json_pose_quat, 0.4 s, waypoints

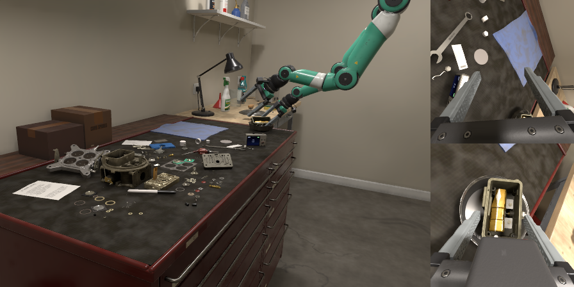R 520 -237 57, 69 0 -72, 45 -78 44, 80. L 531 133 186, 73 -14 -67, 56 -45 70, 80. Base. Camera 113 1592 406, 35 -90 -26, -93 -37 4
{"right": {"position": [0.520, -0.237, 0.057], "rotation": [0.126, 0.875, 0.308, 0.351], "gripper": 0.080}, "left": {"position": [0.531, 0.133, 0.186], "rotation": [0.263, 0.793, 0.455, 0.309], "gripper": 0.080}, "base": [0.000, 0.000, 0.000]}

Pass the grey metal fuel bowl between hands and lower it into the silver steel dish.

{"right": {"position": [0.489, -0.236, 0.099], "rotation": [0.128, 0.873, 0.309, 0.355]}}
